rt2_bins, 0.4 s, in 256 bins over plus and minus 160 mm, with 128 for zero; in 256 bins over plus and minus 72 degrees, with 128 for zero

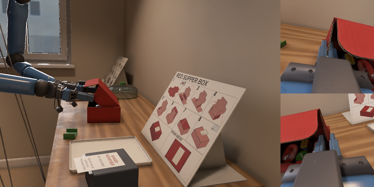R 464 -108 120, 98 0 -20, 0 -100 1, 16. L 498 115 115, 100 3 -7, 3 -100 2, 6. Base. Camera 527 -1199 359, 15 97 -19, 99 -14 4

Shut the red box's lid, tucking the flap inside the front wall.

0 107 110 141 120 154 130 91 128 128 128 128 128 128 255 128 128 128
